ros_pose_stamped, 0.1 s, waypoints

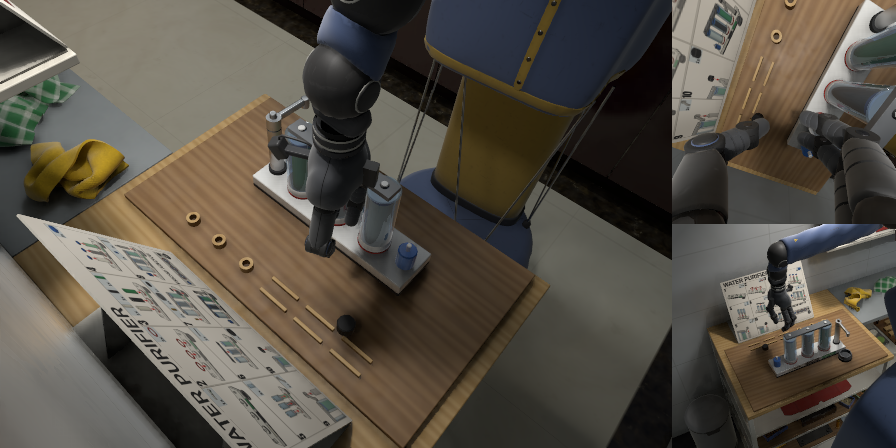R 733 2 177, -2 0 -100, -96 -28 2, 38, tips 0 -31 176, 15 29 178, -15 29 178. Camera 1069 230 760, -48 -32 -82, -60 80 4
pose: {position: {x: 0.7331, y: 0.0019, z: 0.1767}, orientation: {x: 0.801, y: -0.598, z: -0.006, w: 0.007}}
gripper: {position: 0.0377}
thumb: {thumb_x: 0.0000, thumb_y: -0.0307, thumb_z: 0.1765}
index: {index_x: 0.0152, index_y: 0.0295, index_z: 0.1782}
middle: {middle_x: -0.0152, middle_y: 0.0294, middle_z: 0.1780}

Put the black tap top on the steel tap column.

pose: {position: {x: 0.7778, y: 0.0623, z: 0.0766}, orientation: {x: 0.684, y: -0.729, z: 0.000, w: 0.001}}
gripper: {position: 0.0375}
thumb: {thumb_x: 0.0000, thumb_y: -0.0303, thumb_z: 0.1764}
index: {index_x: 0.0152, index_y: 0.0290, index_z: 0.1781}
middle: {middle_x: -0.0152, middle_y: 0.0289, middle_z: 0.1779}
